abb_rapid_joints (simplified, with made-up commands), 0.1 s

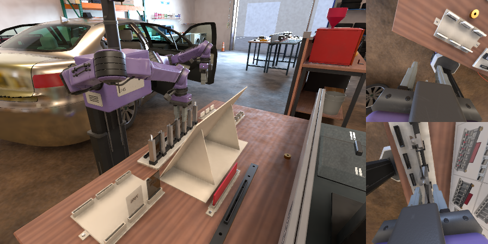R joints 110 16 72 105 -49 -87 19, 404 21 120, 0 1 -100, 100 1 0, 30. L joints 127 109 72 124 -35 -142 81, 330 470 182, 0 0 -100, 17 -99 0, 46. Torso joints 790. Base. Camera 837 -738 537, -43 78 -45, 88 48 -1
T_ROB_R: MoveAbsJ [110.3,15.8,71.8,105.4,-48.7,-86.9,19.0], v10, fine, tool0;
T_ROB_R: g_MoveTo 29.6;
T_ROB_L: MoveAbsJ [126.5,109.3,71.6,123.5,-35.0,-142.0,81.2], v10, fine, tool0;
T_ROB_L: g_MoveTo 45.8;
Set_torso [789.7];
Set_base [0.0,0.0,0.0];

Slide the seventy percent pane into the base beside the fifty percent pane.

T_ROB_R: MoveAbsJ [113.9,17.2,74.2,105.4,-42.8,-91.0,19.0], v150, fine, tool0;
T_ROB_L: MoveAbsJ [126.4,109.3,71.8,123.6,-34.7,-142.2,81.4], v10, fine, tool0;
